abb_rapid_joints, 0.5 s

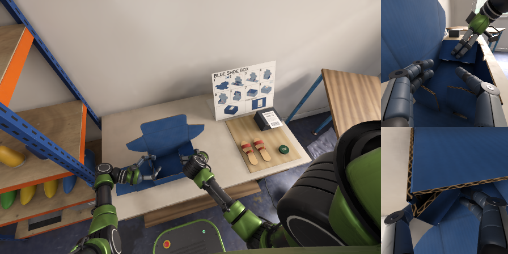R joints -24 -14 103 -41 -71 -51, 479 -124 66, 56 23 -80, -15 97 18, 61, tips 0 -40 146, 12 39 147, -12 36 146. L joints 9 7 62 65 -112 -29, 472 52 102, 33 -93 -18, -94 -31 -14, 41, tips 0 30 145, 12 -29 147, -12 -29 147. Torso joints 714. Base. Head -16 56. Camera 98 -20 928, 54 -15 -83, -28 -96 0
T_ROB_R: MoveAbsJ [-23.5,-14.0,102.6,-41.0,-71.5,-51.3], vmax, fine, tool0;
T_ROB_R: g_MoveTo 60.8;
T_ROB_R: Set_thumb [0.0,-40.2,145.9];
T_ROB_R: Set_index [11.5,38.8,146.6];
T_ROB_R: Set_middle [-11.5,36.5,146.5];
T_ROB_L: MoveAbsJ [8.9,7.0,62.2,65.4,-112.1,-28.6], vmax, fine, tool0;
T_ROB_L: g_MoveTo 41.4;
T_ROB_L: Set_thumb [0.0,29.8,145.2];
T_ROB_L: Set_index [11.5,-28.9,146.7];
T_ROB_L: Set_middle [-11.5,-28.6,147.1];
Set_torso [713.5];
Set_base [0.0,0.0,0.0];
Set_head [-16.1,56.0];

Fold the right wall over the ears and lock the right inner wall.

T_ROB_R: MoveAbsJ [-27.8,-12.1,98.5,-47.8,-76.5,-44.7], vmax, fine, tool0;
T_ROB_R: g_MoveTo 56.7;
T_ROB_R: Set_thumb [0.0,-40.2,145.0];
T_ROB_R: Set_index [11.5,39.2,146.9];
T_ROB_R: Set_middle [-11.5,27.4,146.5];
T_ROB_L: MoveAbsJ [8.8,7.7,59.8,65.4,-110.9,-31.4], vmax, fine, tool0;
T_ROB_L: g_MoveTo 42.2;
T_ROB_L: Set_thumb [0.0,30.8,146.2];
T_ROB_L: Set_index [11.5,-28.6,146.8];
T_ROB_L: Set_middle [-11.5,-28.6,146.1];
Set_head [-16.0,56.0];
